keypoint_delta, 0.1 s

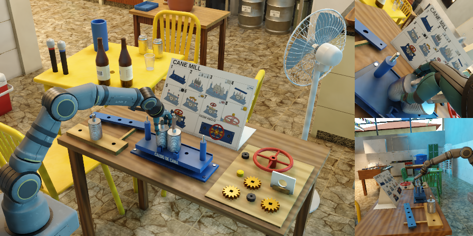R -62 870 1336, 2 100 -1, 53 0 85, 47, tips 13 8 105, 18 67 105, 3 67 105. Base. Camera 985, 0 52 85, 100 0 0

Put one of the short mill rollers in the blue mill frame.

R499502500509500512493500487t502524496i498484497m501491498 B500500500
